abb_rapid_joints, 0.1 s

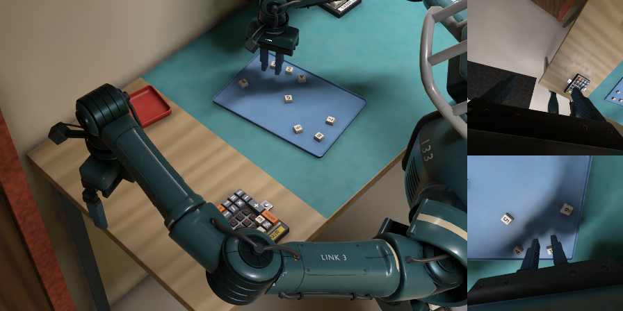R joints 92 38 -106 69 -83 76 -67, 570 -281 40, 0 0 -100, 99 10 0, 23. L joints 120 43 -103 64 -73 106 -159, 536 339 307, 0 0 -100, 0 -100 0, 110. Torso joints 387. Base. Camera 0 896 1340, 31 -54 -78, -88 -48 -2
T_ROB_R: MoveAbsJ [91.9,38.5,-106.2,68.7,-83.0,76.4,-66.8], vmax, fine, tool0;
T_ROB_R: g_MoveTo 23.0;
T_ROB_L: MoveAbsJ [119.7,42.8,-103.4,64.3,-73.5,105.7,-158.6], vmax, fine, tool0;
T_ROB_L: g_MoveTo 110.0;
Set_torso [387.2];
Set_base [0.0,0.0,0.0];

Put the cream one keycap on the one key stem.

T_ROB_R: MoveAbsJ [90.4,39.4,-105.9,64.6,-82.8,75.9,-73.2], vmax, fine, tool0;
T_ROB_L: MoveAbsJ [119.8,42.8,-103.4,64.3,-73.5,105.7,-158.6], vmax, fine, tool0;
Set_base [-0.1,0.0,0.0];
